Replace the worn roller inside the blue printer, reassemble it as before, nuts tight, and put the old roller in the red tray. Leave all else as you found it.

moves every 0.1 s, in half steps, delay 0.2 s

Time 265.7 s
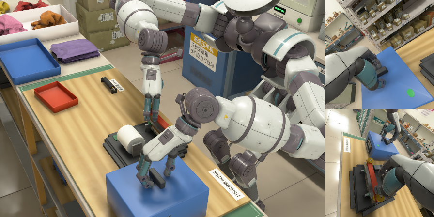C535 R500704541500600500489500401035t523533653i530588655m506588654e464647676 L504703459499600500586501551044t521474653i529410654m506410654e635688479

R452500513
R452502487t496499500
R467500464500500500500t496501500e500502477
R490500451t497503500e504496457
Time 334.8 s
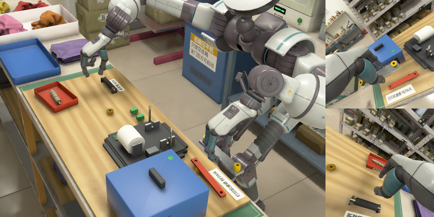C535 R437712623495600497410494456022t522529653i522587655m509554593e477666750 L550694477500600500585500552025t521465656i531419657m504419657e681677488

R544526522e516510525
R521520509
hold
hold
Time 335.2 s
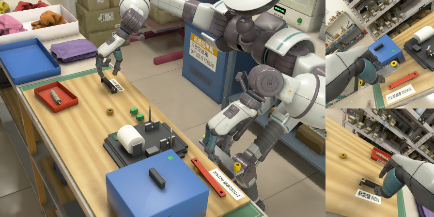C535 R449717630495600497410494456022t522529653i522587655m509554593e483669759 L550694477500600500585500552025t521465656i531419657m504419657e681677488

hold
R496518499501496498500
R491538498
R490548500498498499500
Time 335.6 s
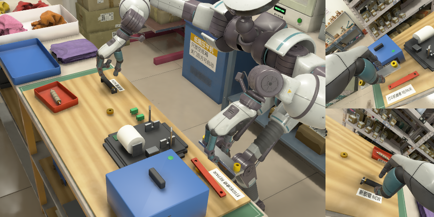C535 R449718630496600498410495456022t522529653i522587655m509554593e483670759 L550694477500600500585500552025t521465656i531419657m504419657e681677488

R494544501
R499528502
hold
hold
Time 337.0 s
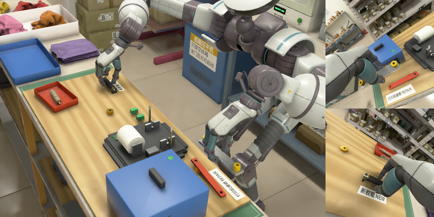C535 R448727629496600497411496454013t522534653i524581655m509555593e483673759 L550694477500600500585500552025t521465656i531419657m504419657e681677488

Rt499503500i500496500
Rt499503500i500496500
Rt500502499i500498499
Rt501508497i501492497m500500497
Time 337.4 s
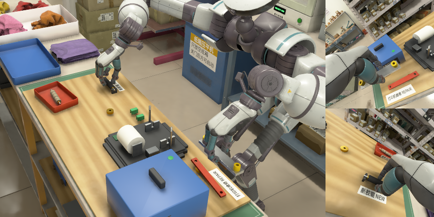C535 R448727629496600497411496454009t522537653i524577655m509555593e483673759 L550694477500600500585500552025t521465656i531419657m504419657e681677488

Rt502515496i503486495m500499496
Rt502516495i503485495
Rm500500496
Rt501515496i502485495m500500496
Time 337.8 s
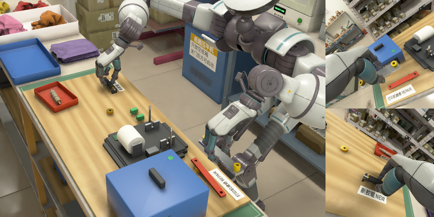C535 R448727630496600497411496454006t522538652i524575654m509554590e483673759 L550694477500600500585500552025t521465656i531419657m504419657e681677488

Rm500500496
Rm500500496
R501496498
R502482497m500500496
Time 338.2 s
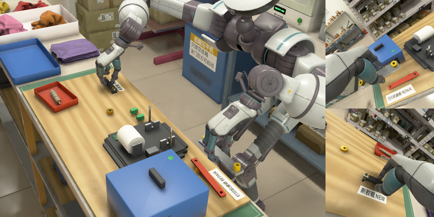C535 R448727630496600497411496454005t522539652i524575654m509554585e483673759 L550694477500600500585500552025t521465656i531419657m504419657e681677488

R506464489e495480491 Le498500499
R518446471m500500497
R530434450
R538428436m500501498
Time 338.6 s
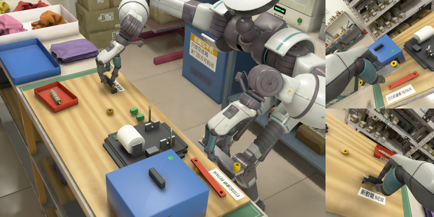C535 R448724629496600497411495454005t522539653i524575654m509554581e482671758 L550694477500600500585500552025t521465656i531419657m504419657e681677488

R542428431e465450426
R545430428
R546434427
R550446422e471450408
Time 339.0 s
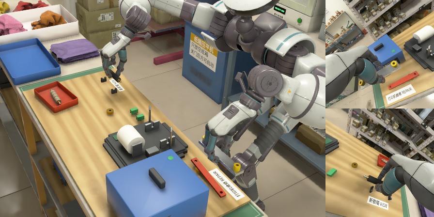C535 R457707614496600497411496454006t522539653i524575654m509555579e475663746 L550694477500600500585500552025t521465656i531419657m504419657e681677488

R550454417e475448403
R553464414502500501500e477452397
R555472411t503515495m500501500e481456393
R555482408e485464388
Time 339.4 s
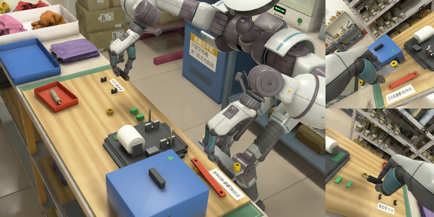C535 R468696597496600497411496454006t521539653i524575654m509555579e469652727 L550694477501600500585500552025t521465656i531419657m504419657e681678488

R555490408e490468387
R557496410e496472387
R558498408500502500500e500476385
R558500408e505480384
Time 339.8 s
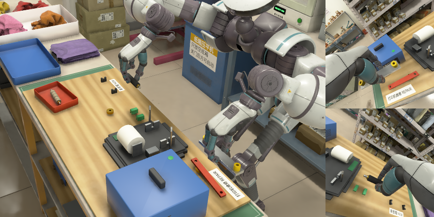C535 R480693578496600498411496454006t522539652i524575654m509556579e466644703 L550694477500600500585500552025t521465656i531419657m504419657e681678488

R558500408e511482386
R557498410e518480391
R557500410497500500500e524482393
R555502411497502500500
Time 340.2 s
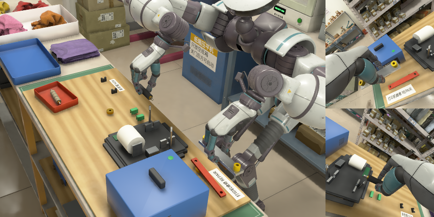C535 R492692558496600499411496455006t522539652i524575654m509556579e467639678 L550694477500600500585500552025t521465656i531419657m504419657e681678488

R552508416
R541528436
R525552459e510518449
R511576483e499532469
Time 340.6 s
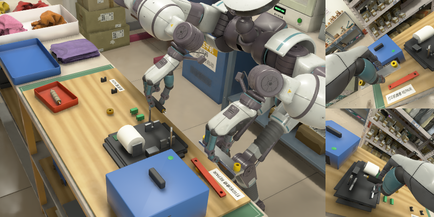C535 R504694539497600498410496456006t522539652i524575654m509556579e472637655 L550694477500600500585500552025t521465656i531419657m504419657e681678488

R502590497e490544484
R499580502e488542493
R499556502e492526497
R502524501e496514499
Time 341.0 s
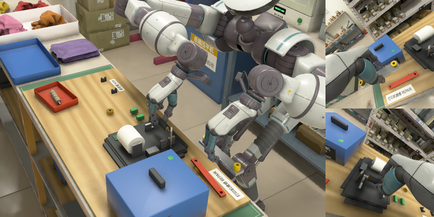C535 R506711535496600498410496456006t522539652i524575654m509556579e473643647 L550694477500600500585500552025t521465656i531419657m504419657e681677488

Re500506497
hold
R499500502
hold
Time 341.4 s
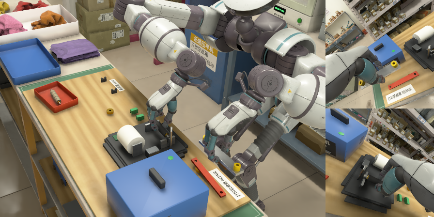C535 R506716535496600498410496456006t522539652i524575654m509556579e472647646 L550694477500600500585500552025t521465656i531419657m504419657e681677488

hold
R500500500
R500502500
R500506500
R500508500
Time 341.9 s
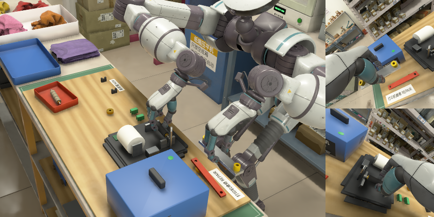C535 R506716536496600498410496456006t522539652i524575654m509556579e472647646 L550694477500600500585500552025t521465656i531419657m504419657e681677488

R500510500
R500510500
R500510500
R500510500
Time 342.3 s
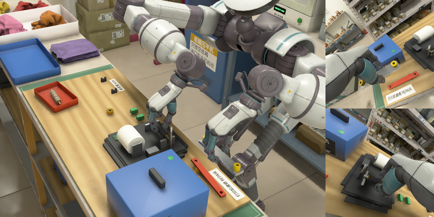C535 R506717536496600498410496456006t522539652i524575654m509556579e471649646 L550694477500600500585500552025t521465656i531419657m504419657e681677488

R500510500
R500510500
R500508500500502500500
R500508500
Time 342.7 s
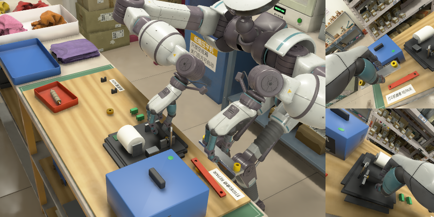C535 R506719536496600498410496456006t522539652i524575654m509556579e471650645 L550694477500600500585500552025t521465656i531419657m504419657e681677488

R500508500
R500510500e501498498
R500508500
hold
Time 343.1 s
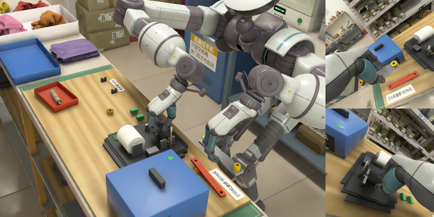C535 R506722535496600498410496457006t522539652i524575654m509556579e471651645 L550694477500600500585500552025t521465656i531419657m504419657e681677488

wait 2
Rt502507498i501492498
Rt500501500i500499500
R500502500500502500500t500499500i500501500
hold
R500502500500502500500t500499500i500501500
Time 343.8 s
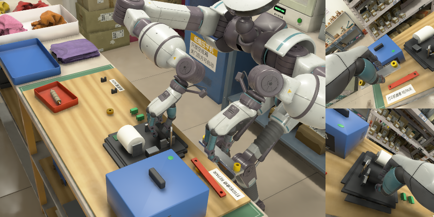C535 R506723535496600498410496457008t522538652i524576655m509556579e471651645 L550694477500600500585500552025t521465656i531419657m504419657e681678488

R500498500500502500500i500501500
R500480500500502500500t500495500i499505500m500500501
R500458500t500490500i498511500m500499506
R500430500m500500507e508462509
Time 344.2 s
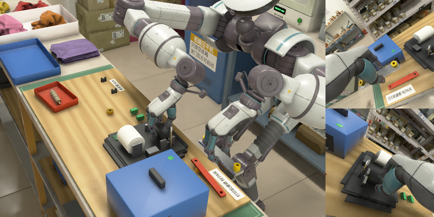C535 R506723536496600498409496458010t522537653i524578655m509556579e471651644 L550694477500600500585500552025t521465656i531419657m504419657e681678488

R500408503m500500507e512448514
R494402511t500498501m500500507e510448523
R487414523500498500500i500501500m500498505e500462538
R470442548500496500500m500499505e487478564
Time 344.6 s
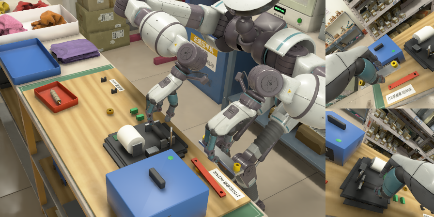C535 R506706536496600498409496459024t522527653i522589655m509556586e473643646 L550694477500600500585500552025t521465656i531419657m504419657e681677488

R457470570500494500500e477494587
R447492586501492498500e470510604
R445506589501492498500e471520610
R450534583502494501500e475530598
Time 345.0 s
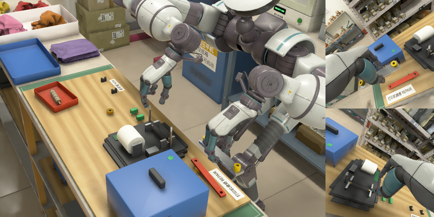C535 R499696547496600497410495456025t522527654i522589655m509554592e470638660 L550694477500600500585500552025t521465656i531419657m504419657e681678488

R457560570502496501500e477540587
R470582550e480546561
R478588534501498498500e485548534
R488576521e488540521
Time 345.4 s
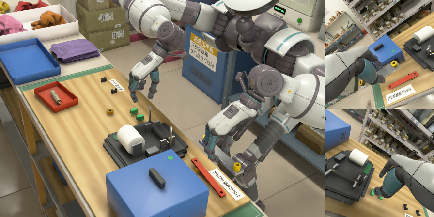C535 R489702563496600498412495452025t522527654i522589655m509554592e465644681 L550694477500600500585500552025t521465656i531419657m504419657e681678488

R493552512500500500500
R498526506
hold
hold
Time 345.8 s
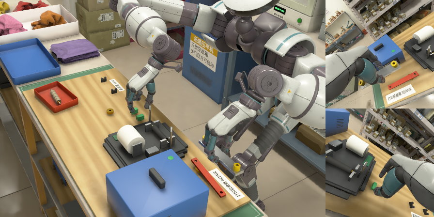C535 R486719568496600498413496451025t522527654i522589655m509554592e462653686 L550694477500600500585500552025t521465656i531419657m504419657e681678488

R500500500
R500504500
R500518500500502500500
R502532501500504500500
R502540501500504500500
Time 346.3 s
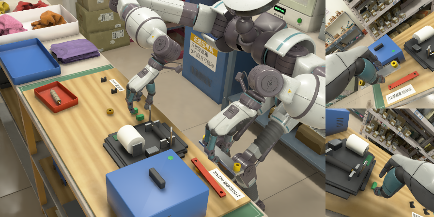C535 R486719568496600498413495451025t522527654i522589655m509554592e462654687 L550694477500600500585500552025t521465656i531419657m504419657e681678488

R500538500e497514495
R500524500
hold
hold
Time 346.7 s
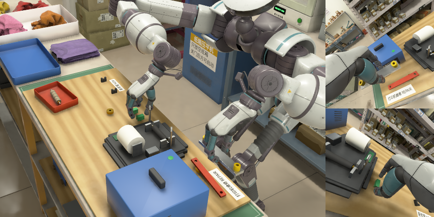C535 R486727568496600498412496453025t522527654i522589655m509554592e461658685 L550694477500600500585500552025t521465656i531419657m504419657e681678488

hold
Rt500503500i500499500
Rt500506500i500496500
Rt500506500
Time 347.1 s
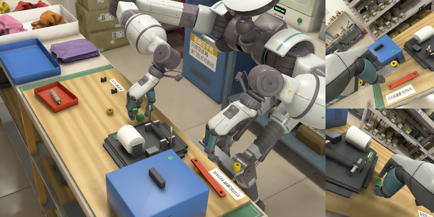C535 R486727568496600498412495453025t522527654i522589655m509554592e461658685 L550694477500600500585500552025t521465656i531419657m504419657e681678488

Rt500505500i501496500
Rt500505500i501496500
Ri500496500
Rt500505500i500496500
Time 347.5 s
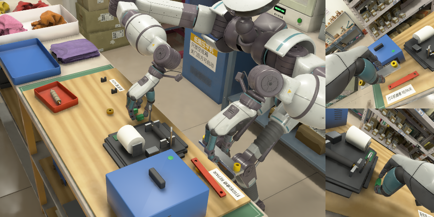C535 R486728568496600498412495453016t522534654i523585655m509554592e461658685 L550694477500600500585500552025t521465656i531419657m504419657e681678488

Rt500502499i500498500
Rt500507498i501494499m500500498
Rt500511497i501490498m500499496
Ri502489497
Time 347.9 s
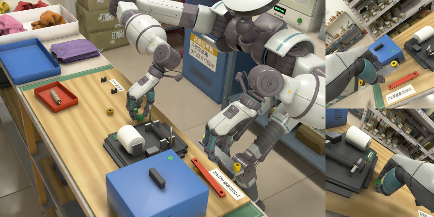C535 R486727568496600498412495453013t522536654i523584655m509554592e461658685 L550694477500600500585500552025t521465656i531419657m504419657e681678488

Rt501512497i502488497m500500496
Rm500500496
Rm500500496
Rt502513497m500500496
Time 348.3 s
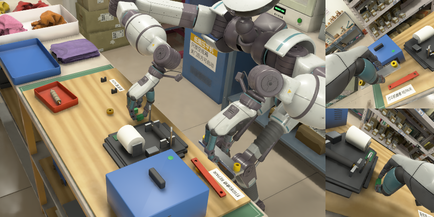C535 R486728568496600498412495453011t521537653i524582655m509554587e461658685 L550694477500600500585500552025t521465656i531419657m504419657e681678488

R500498500
R500482500m500500496
R501458498
R504430495e508462503
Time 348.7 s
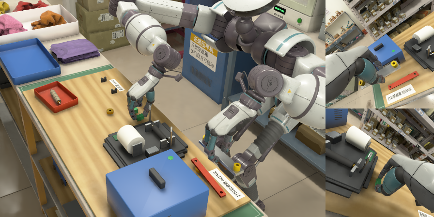C535 R486727568496600498412496453011t521537653i524582655m509554583e461658685 L550694477500600500585500552025t521465656i531419657m504419657e681678488

R506408489m500501498e512448497
R510398485e515446491
R513398480e517448482
R519406464e518446468
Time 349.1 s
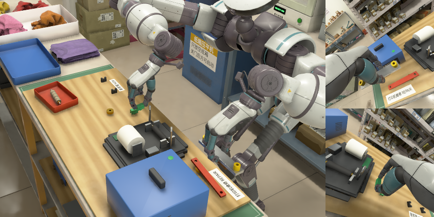C535 R487714567496600498412495453011t521537653i524582655m509554580e463651685 L550694477500600500585500552025t521465656i531419657m504419657e681677488

R528422448e521454442
R543450430500502500500e522464418
R551474413e525472402
R554492407e529480393
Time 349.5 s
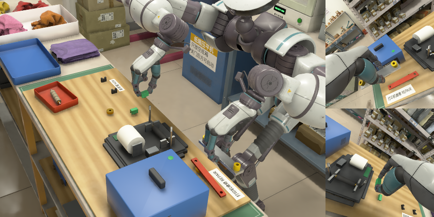C535 R492693558496600498412496454011t521537653i524582655m509555579e467640678 L550694477500600500585500552025t521465656i531419657m504419657e681677488

R555500408e531490394
R557502410e534496397
R554506413e536498403
R545522428e531506420
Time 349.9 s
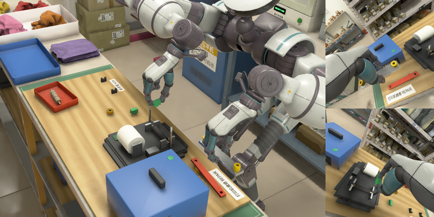C535 R504691538496600498411496454011t521537653i524582655m509555579e473635656 L550694477501600500585500552025t521465656i531419657m504419657e681678488

R531544448e520518439
R514572473e506532461
R505586491e493542479
R502578501e490538490
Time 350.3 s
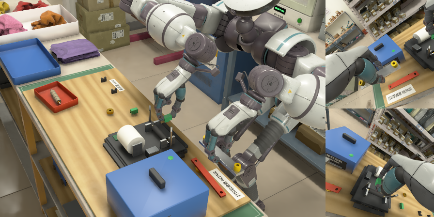C535 R513697524496600499411496454011t522537653i524582655m509555579e479637638 L550694477500600500585500552025t521465656i531419657m504419657e681678488

R500554503
R500526500
hold
hold
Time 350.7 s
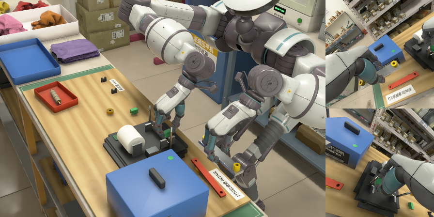C535 R513712524496600498411496454011t522537653i524582655m509555579e478644635 L550694477500600500585500552025t521465656i531419657m504419657e681677488

hold
R503510502
R505518504
R505520504
R502516501
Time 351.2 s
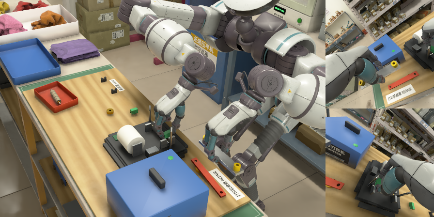C535 R513712524496600498411496454011t522537653i524582655m509555579e478645635 L550694477500600500585500552025t521465656i531419657m504419657e681677488

R502512501
hold
hold
R500500500
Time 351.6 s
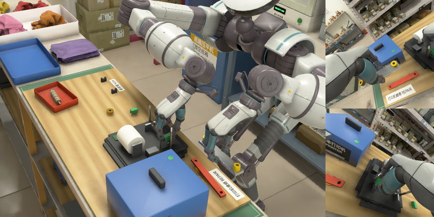C535 R513716524496600497411495454011t521538653i523583655m509555579e477647634 L550694477500600500585500552025t521465656i531419657m504419657e681677488

hold
hold
hold
R500502500t501507498i500493498m500501500
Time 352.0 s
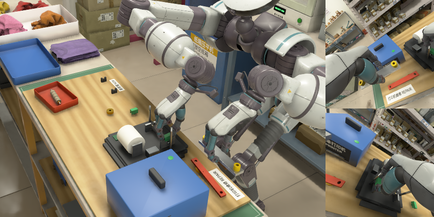C535 R513716524496600498411496454011t522538653i523583655m509555579e477647634 L550694477500600500585500552025t521465656i531419657m504419657e681677488

R502504501500502500500t500501500i500499500m500501500
Rt500499500i500501500m500499500
R500504500500502500500m500499500
Rt500498500i501500500
R500500500500502500500t500498500i500500499
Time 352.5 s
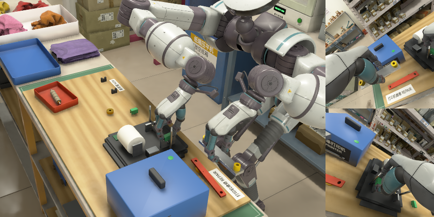C535 R514716524496600498411496455012t521538653i523585655m509555579e477647634 L550694477500600500585500552025t521465656i531419657m504419657e681677488

R500484500t500494500i499503500
R500462500t500488500i498507500m500499506
R499434502502502501500t500491500i499506500m500499508e509462507
R497416508t500495500i499502500m500500510e512450514
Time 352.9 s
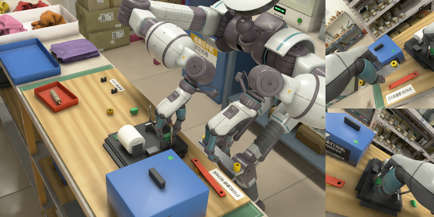C535 R514715524497600498410496456015t521535653i523586654m509555579e477647634 L550694477500600500585500552025t521465656i531419657m504419657e681678488

R488422521505500504500i500499500m500501508
R475442541511498506500i500498500
R459468562514498508500
R449488577518498509500m500500502e483478560
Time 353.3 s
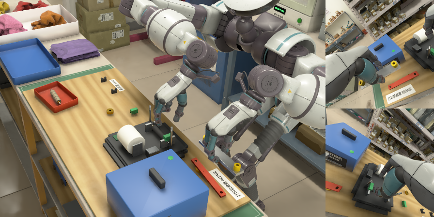C535 R513701526496600498410496457026t521526653i522591655m509554588e479638637 L550694477500600500585500552025t521465656i531419657m504419657e681678488

R445498584520498511500e483480563
R447500586521498512500e487478561
R448500584521496512500e487484561
R448500584521496512500e490484561
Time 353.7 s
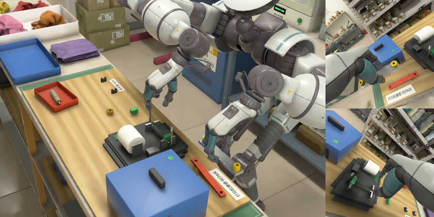C535 R504695540489599509411494454026t521526653i522590655m509554592e476634649 L550694477500600500585500552025t521465656i531419657m504419657e681677488

R447506586521498512500e488492560
R448514584520498511500e488496560
R453538575517498508500e484512552
R460562563513500506500e483522540
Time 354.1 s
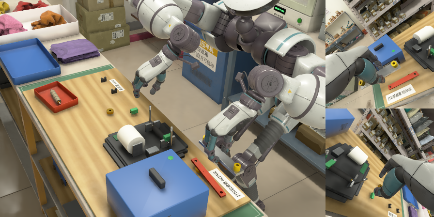C535 R490696561479595525413493451025t521526653i522590655m509554593e473631663 L550694477500600500585500552025t521465656i531419657m504419657e681677488

R471582546508500503500e483532525
R482586529503500502500
R491570518502500501500
R496550512
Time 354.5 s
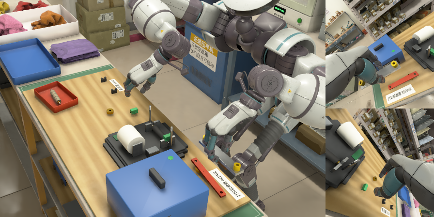C535 R482705574475591533414494450025t521526653i522590655m509554593e469635672 L550694477500600500585500552025t521465656i531419657m504419657e681678488

R498524506
hold
hold
hold
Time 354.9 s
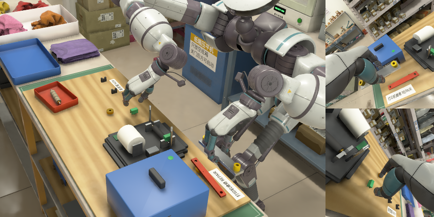C535 R480719578474591534414494450025t521526653i522590655m509554593e467641673 L550694477500600500585500552025t521465656i531419657m504419657e681678488

R500500500
R500510500
R500526500500498500500
R500536500500496500500e497514495
R500540500e496516492
